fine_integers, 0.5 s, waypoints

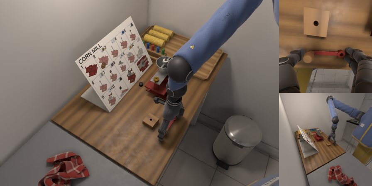R 548 -120 20, 0 -1 -100, 35 -94 1, 130, tips 0 -77 176, 15 76 178, -15 75 178. Base. Camera 221 301 873, 51 -39 -77, -60 -80 0
54772,-12021,2034,30839,5554,-64,12964,0,-7673,17641,1517,7577,17795,-1517,7505,17827,0,0,0

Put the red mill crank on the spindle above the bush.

54778,-12020,2050,30870,5562,-71,11953,0,-7076,17640,1517,7076,17795,-1517,7140,17827,1,10,0
